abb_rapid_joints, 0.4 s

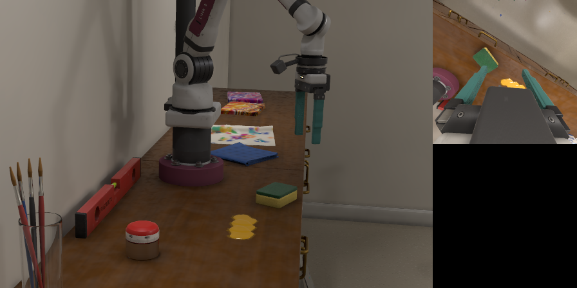R joints 35 18 109 -17 62 -77, 296 -210 181, 0 0 -100, 42 -91 0, 80. Camera 289 -1694 509, -13 96 -24, 99 14 3
MoveAbsJ [35.5,17.6,109.0,-16.7,62.3,-77.3], vmax, fine, tool0;
g_MoveTo 80.0;

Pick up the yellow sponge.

MoveAbsJ [34.5,13.7,127.4,-11.5,45.5,-100.7], vmax, fine, tool0;
